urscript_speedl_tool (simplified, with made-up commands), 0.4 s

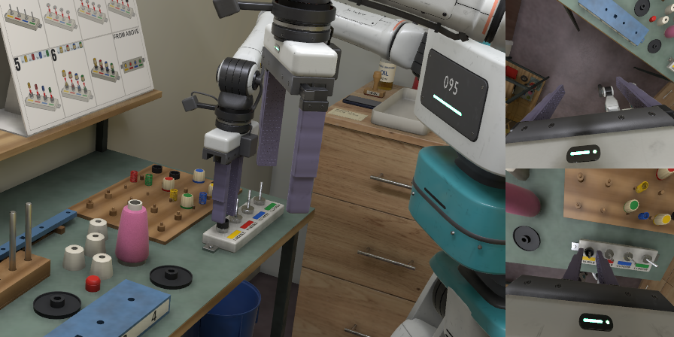R 15 635 1424, 0 100 0, 43 0 90, 32. L 72 354 908, 0 100 0, -23 0 97, 128. Camera 696, 4 36 93, 99 -11 0

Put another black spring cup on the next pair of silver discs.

right: speedl(in_tool([0.121, 0.108, -0.065, 0.00, 0.00, 0.00]), a=5)
right: rq_move(192)
left: speedl(in_tool([0.000, 0.000, 0.000, 0.00, 0.00, 0.00]), a=5)
left: rq_move(0)
